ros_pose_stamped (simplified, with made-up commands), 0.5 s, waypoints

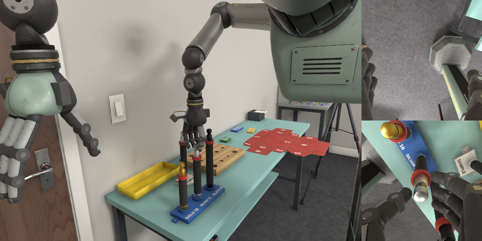R 421 -123 207, 0 -1 -100, 82 -57 0, 27, tips 0 -23 145, 23 21 147, 0 21 147, -23 21 146. L 407 421 368, 0 0 -100, 0 -100 0, 126, tips 0 76 145, 23 -74 147, 0 -74 147, -23 -74 147. Base. Camera 60 624 524, 48 -84 -26, -87 -48 -4
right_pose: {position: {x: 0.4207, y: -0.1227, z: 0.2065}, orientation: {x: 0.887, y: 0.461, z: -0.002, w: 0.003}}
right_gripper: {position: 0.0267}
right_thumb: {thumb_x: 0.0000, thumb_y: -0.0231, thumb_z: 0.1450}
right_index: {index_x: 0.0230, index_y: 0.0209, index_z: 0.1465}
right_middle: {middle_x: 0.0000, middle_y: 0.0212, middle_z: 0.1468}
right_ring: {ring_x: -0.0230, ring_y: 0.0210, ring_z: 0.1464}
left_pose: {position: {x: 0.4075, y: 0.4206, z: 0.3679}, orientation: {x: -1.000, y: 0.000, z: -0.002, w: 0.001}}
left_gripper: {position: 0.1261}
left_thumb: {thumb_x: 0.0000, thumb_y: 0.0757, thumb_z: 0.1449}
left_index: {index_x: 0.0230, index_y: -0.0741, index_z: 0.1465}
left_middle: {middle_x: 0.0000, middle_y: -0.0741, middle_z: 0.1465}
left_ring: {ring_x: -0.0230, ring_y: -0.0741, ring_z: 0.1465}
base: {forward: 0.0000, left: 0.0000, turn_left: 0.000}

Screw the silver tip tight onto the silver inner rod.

right_pose: {position: {x: 0.4185, y: -0.1221, z: 0.2063}, orientation: {x: 0.898, y: 0.439, z: -0.002, w: 0.004}}
right_gripper: {position: 0.0008}
right_thumb: {thumb_x: 0.0000, thumb_y: -0.0112, thumb_z: 0.1423}
right_index: {index_x: 0.0230, index_y: 0.0117, index_z: 0.1451}
right_middle: {middle_x: 0.0000, middle_y: 0.0118, middle_z: 0.1449}
right_ring: {ring_x: -0.0230, ring_y: 0.0117, ring_z: 0.1450}
left_pose: {position: {x: 0.4072, y: 0.4207, z: 0.3680}, orientation: {x: -1.000, y: 0.000, z: -0.002, w: 0.002}}
base: {forward: 0.0000, left: 0.0001, turn_left: 0.000}
